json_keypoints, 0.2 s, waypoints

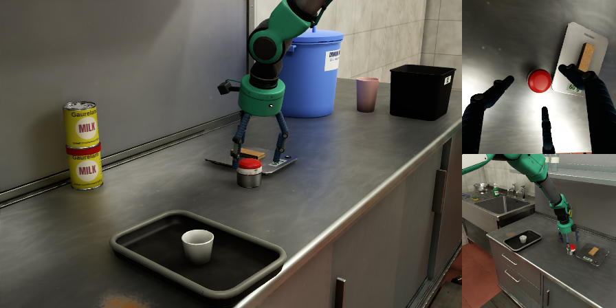R 685 624 81, 31 8 -95, 92 22 31, 110. Camera -496 857 482, 94 -15 -31, -16 -99 -1
{"arm": {"points": [648.5, 615.1, 195.1, 625.4, 609.7, 60.8, 744.9, 638.7, 101.6]}}

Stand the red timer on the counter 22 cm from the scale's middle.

{"arm": {"points": [657.2, 618.1, 166.2, 644.8, 615.2, 35.1, 744.8, 638.5, 70.0]}}
